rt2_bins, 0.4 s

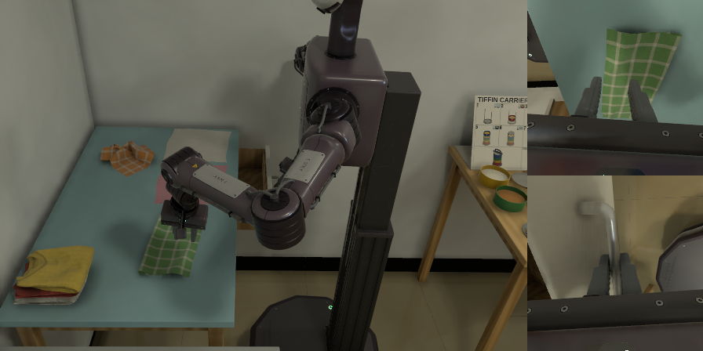R 175 -330 771, 56 4 -83, -83 -6 -56, 12. L 430 231 1002, 9 -26 -96, 100 0 9, 33. Base. Camera 218 1179 1868, 1 -82 -57, -100 -4 4

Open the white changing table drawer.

0 104 126 128 128 134 128 241 128 128 128 128 128 128 179 128 128 128
